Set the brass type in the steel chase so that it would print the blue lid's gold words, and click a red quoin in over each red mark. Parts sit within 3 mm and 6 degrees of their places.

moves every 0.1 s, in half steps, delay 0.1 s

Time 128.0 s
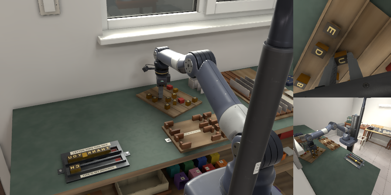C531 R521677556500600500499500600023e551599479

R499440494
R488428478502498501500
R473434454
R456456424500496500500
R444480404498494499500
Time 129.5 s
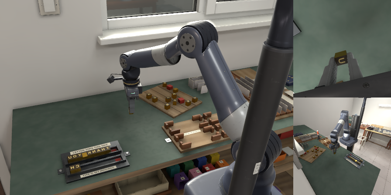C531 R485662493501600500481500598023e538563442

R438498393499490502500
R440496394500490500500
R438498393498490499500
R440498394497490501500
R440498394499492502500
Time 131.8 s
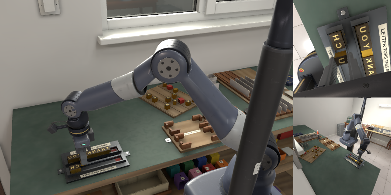C531 R447671428501600500463500593023e517569413

R503524499
R503526499
R501520498
R501514498
R498510499
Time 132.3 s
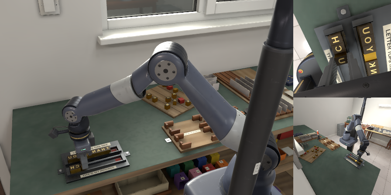C531 R447676428501600500463500593023e515571414

R497504498
R497500498
R498498499
R498498499499500502510
R498498499499500502508
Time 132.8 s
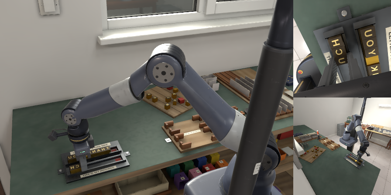C531 R446678428501600500463500593023e514572414

hold
hold
hold
hold
R503482499
R505464503
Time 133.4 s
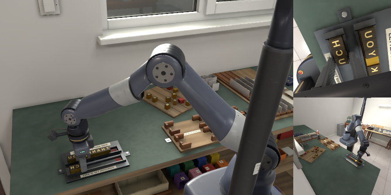C531 R446677427501600500463501593031e514572414

R518446524
R538440548
R558456576
R573482597
R579496606
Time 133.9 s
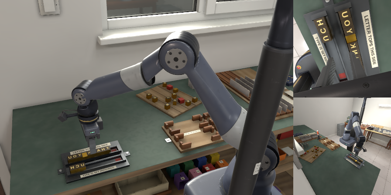C531 R455666440500600499463501593031e523564417

R579498606
R577498605
R577498605
R580500607
R579498606503502499500
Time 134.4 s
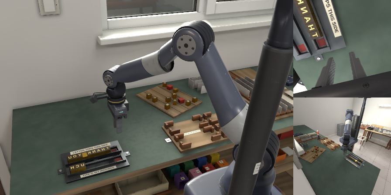C531 R476665469500600499463501593031e533560430

R579498606
R578498603
R578498603
R580500605
R579500606
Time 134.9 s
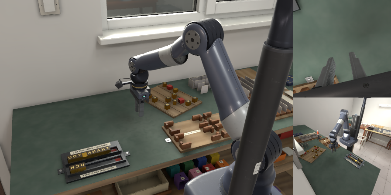C531 R497665499500600500464500593031e542562443

R579498606
R580498605
R578498603
R578500603
R577500602
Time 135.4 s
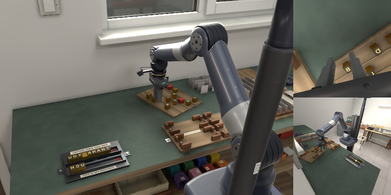C531 R518665528500600499464501593031e551569459

R577498602502502501500
R576500600
R566510586
R551520564
R528524535
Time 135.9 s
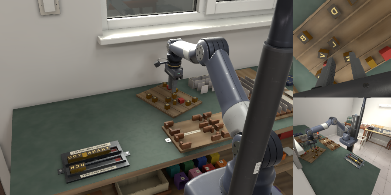C531 R537667554500600499464500593031e559585475

R510524511
R498514499
R499504497
hold
hold
hold
